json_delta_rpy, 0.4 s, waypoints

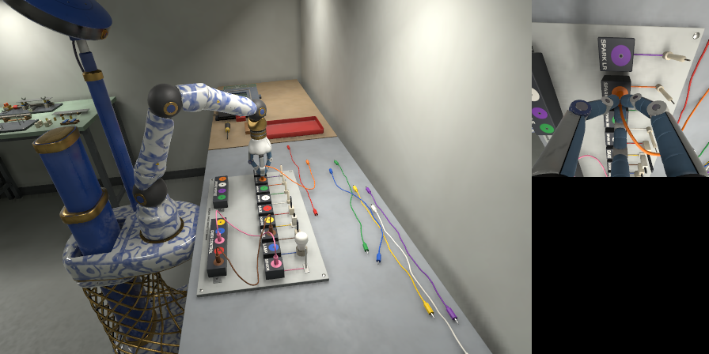R 453 131 83, 1 0 -100, 88 -48 1, 5, tips 0 -10 146, 8 4 146, -10 5 146. Base. Camera 412 -934 702, 4 85 -52, 99 -9 -7

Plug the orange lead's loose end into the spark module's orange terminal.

{"arm": {"position": {"x": 9.1, "y": 4.2, "z": 30.4}, "rotation": {"roll": 1.8, "pitch": 0.9, "yaw": -1.5}, "grip": 0.18, "thumb": {"thumb_x": 0.0, "thumb_y": -10.8, "thumb_z": 0.6}, "index": {"index_x": 10.1, "index_y": 6.1, "index_z": 0.5}, "middle": {"middle_x": -8.3, "middle_y": 5.2, "middle_z": 0.6}}, "base": {"forward": 0.1, "left": 0.0, "turn_left": 0.0}}
